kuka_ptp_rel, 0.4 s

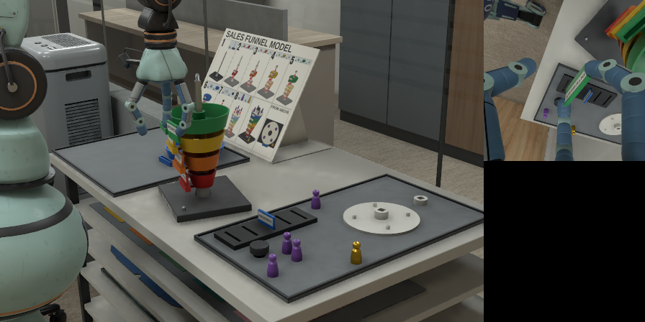R joints 7 -8 142 1 40 -3, 246 -33 995, -3 0 -100, 100 -9 -3, 59, tips 0 -43 146, 30 17 148, -31 17 148. Torso joints 275. Base. Camera -327 -1188 1389, 51 79 -34, 83 -55 -3

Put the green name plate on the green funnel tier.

PTP_REL {A1 -15.90, A2 2.30, A3 -6.47, A4 -1.29, A5 5.72, A6 24.47}
GRIP(43.8)
